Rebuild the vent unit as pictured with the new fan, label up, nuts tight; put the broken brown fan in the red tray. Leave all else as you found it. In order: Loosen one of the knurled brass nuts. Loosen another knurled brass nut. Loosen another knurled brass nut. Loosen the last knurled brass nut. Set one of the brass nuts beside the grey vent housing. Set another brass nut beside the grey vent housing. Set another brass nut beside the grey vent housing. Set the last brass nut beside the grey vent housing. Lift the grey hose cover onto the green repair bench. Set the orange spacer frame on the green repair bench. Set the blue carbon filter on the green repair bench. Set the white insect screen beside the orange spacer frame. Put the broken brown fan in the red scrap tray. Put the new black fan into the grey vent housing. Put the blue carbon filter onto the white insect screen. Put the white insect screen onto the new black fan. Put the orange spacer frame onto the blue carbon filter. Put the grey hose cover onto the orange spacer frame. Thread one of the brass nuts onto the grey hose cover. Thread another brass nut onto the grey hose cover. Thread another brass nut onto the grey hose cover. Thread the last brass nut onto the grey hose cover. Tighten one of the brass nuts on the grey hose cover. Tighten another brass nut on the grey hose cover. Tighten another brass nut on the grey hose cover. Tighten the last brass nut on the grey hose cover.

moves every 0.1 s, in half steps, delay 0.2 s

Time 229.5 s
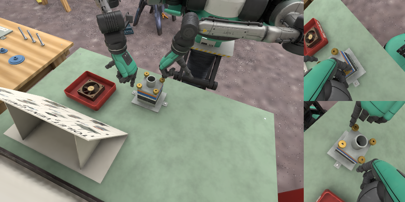C552 R476615367457588517581547464072t515488623i515606624m506544574r490540566l478539560e457574443 L534616367543589482581454464074t515512623i517391623m506456574r490460566l479461560e615557354

Li503497499
Li504497499
Li504497500
hold
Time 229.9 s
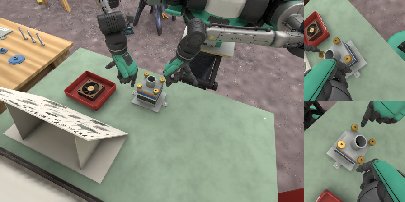C552 R476616366457588517581547464072t515488623i515606624m506544574r490540566l478539560e457574443 L535617361543588482582453466071t515512623i512397624m506456574r490460566l479461560e616557354

hold
hold
R500500500
hold
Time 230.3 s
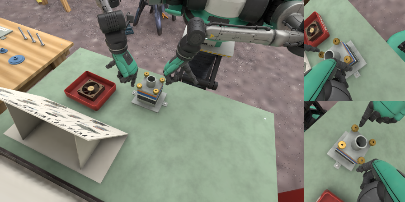C552 R476616366457588517581547464072t515488623i515606624m506544574r490540566l478539560e457574443 L535617361543588482582453466072t515512623i515394624m506456574r490460566l479461560e616557354

hold
R524500517 L484498499
R546500528 L466498500
R553500506e502496490 L455500517
R548498475e508496460 L457500534
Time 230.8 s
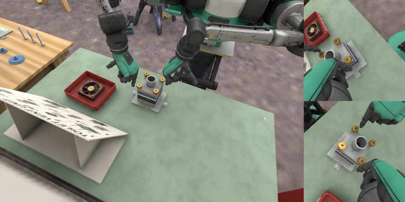C552 R478616367457588517581547464072t515488623i515606624m506544574r490540566l478539560e457574444 L534617361543588482582453466072t515512623i515394624m506456574r490460566l479461560e615558354

R516498456 L488500542
R478498457i497507497 L522500543501502502500i504493498
R453498488i496501499 L546500510e543490487
R452500525i496497501 L549500477i504503502
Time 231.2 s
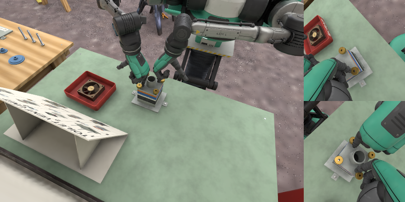C552 R486616364457588517581547465073t515488623i519609623m506544574r490540566l478539560e458573438 L527616367543588482582453466074t515512623i512391622m506456574r490460566l479461560e609557356

R483502545i500495502 L518500457i500505502
R518502544503500501500i504492504 L481500458i497503501
R545502522i506494503 L456498493i497500500
R555502501i507497502 L458496533
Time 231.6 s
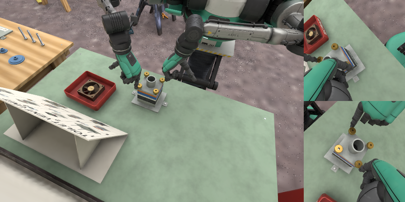C552 R480615366457589516579546460073t515488623i509608622m506544574r490540566l478539560e457573444 L533617362543589482582454466072t515513623i518396624m506456574r490460566l479461560e613558355

R532500488i507503500 L494494553
R501498484i507512498 L532494544i499499499e520488494
R471498504i508516496 L554496508e543486487
R454500524i507516496 L553500472
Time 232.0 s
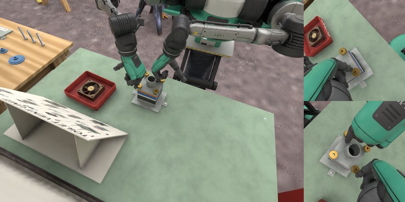C552 R483616363457588518579547460064t515488623i512591627m506543574r490540566l478539560e458573440 L525617367544588482581453465072t515513623i516395624m506456574r490460566l479461560e607558357

R464504526i506511497 L532500457
R483504515i507502500 L508500464
Ri498498501 L499498480
Ri495495501
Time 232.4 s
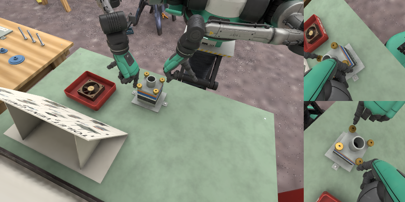C552 R477616366457588518580547463074t515488623i520611622m506544574r490540566l478539560e457573443 L535617363543589482582454466070t515513623i515398625m506456574r490460566l479461560e616557354

hold
Ri498498501 L502500499
hold
hold
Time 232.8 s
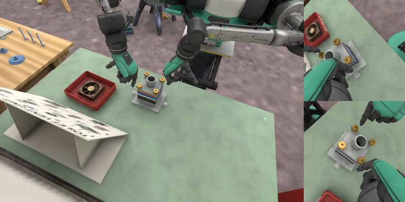C552 R476616366457588518581547464072t515488623i515606623m506544574r490540566l478539560e457573443 L535617361543589482582453466070t515513623i515399625m506456574r490460566l479461560e616557354

hold
hold
hold
hold
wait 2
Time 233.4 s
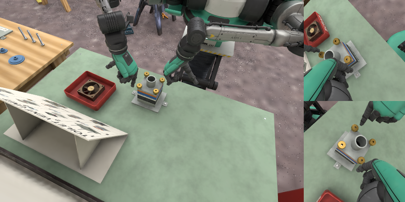C552 R476616366457588518581547464072t515488623i515606624m506544574r490540566l478539560e457573443 L535617361543588482582453466070t515513623i515399625m506456574r490460566l479461560e616557354

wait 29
R507498519 L493498481
R516498539 L485496463
R523498553 L479496450
R526496559 L475496443
R524496555 L477496447
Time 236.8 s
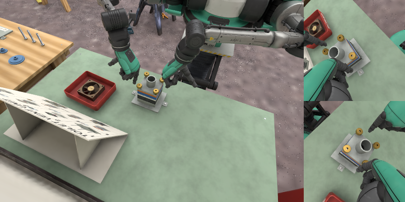C552 R479616373456588518581547464072t515488623i515606624m506544574r490540566l478539560e456573449 L532616354543588482582453466070t515513623i515399625m506456574r490460566l479461560e613559354

R518498544 L482496456e475502508
R511498526 L491498473e485496506
hold
hold
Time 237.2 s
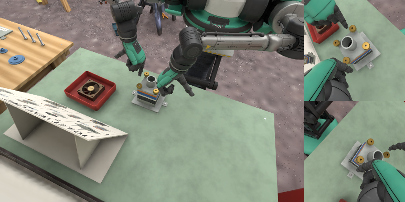C552 R483615382456588517581547464072t515488623i515606624m506544574r490540566l478539560e456572457 L528616345543588483582453466070t515513623i515399625m506456574r490460566l479461560e609560356

R500500500
hold
hold
hold
hold
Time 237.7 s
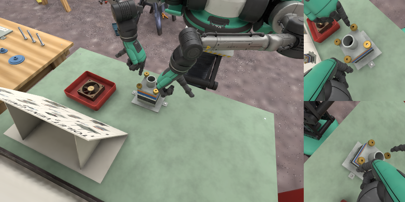C552 R483615383457588518581547464072t515488623i515606624m506544574r490540566l478539560e456572457 L528616345543588482582453466070t515513623i515399625m506456574r490460566l479461560e608559356

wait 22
R523498518 L484500499
R546498528 L464500500
R553498506 L453498518e452516520
R545500474 L457498534e457518518
R514500457e501500454 L488500542i501493498e495506503
